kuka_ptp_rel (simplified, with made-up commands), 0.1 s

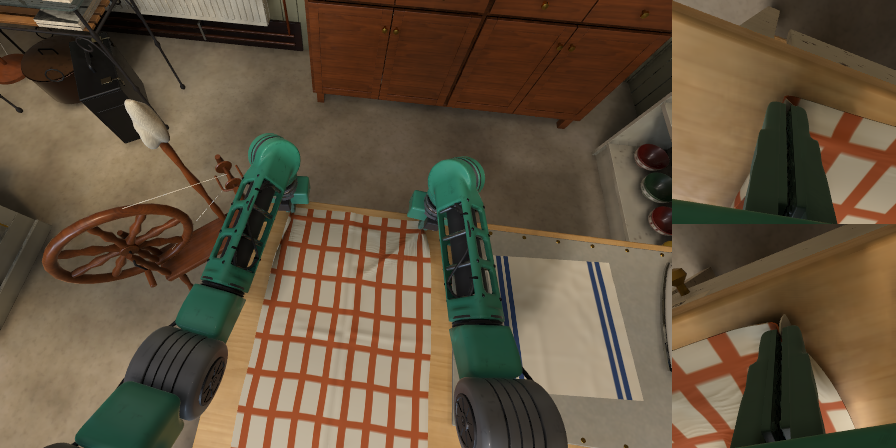R joints -7 21 25 41 33 -105 -135, 570 -168 848, 0 0 -100, -9 -100 0, 2. L joints -6 25 10 55 36 -110 -132, 566 174 849, 0 0 -100, 11 -99 0, 1. Torso joints 401. Base. Camera 255 8 1598, 36 5 -93, 15 -99 0

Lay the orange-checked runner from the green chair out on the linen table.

R: PTP_REL {A1 0.06, A2 0.65, A3 -0.39, A4 -0.53, A5 0.03, A6 0.31, A7 -0.20}
R: GRIP(36.0)
L: PTP_REL {A1 -0.06, A2 0.69, A3 -0.27, A4 -0.73, A5 -0.14, A6 0.32, A7 -0.15}
L: GRIP(35.6)
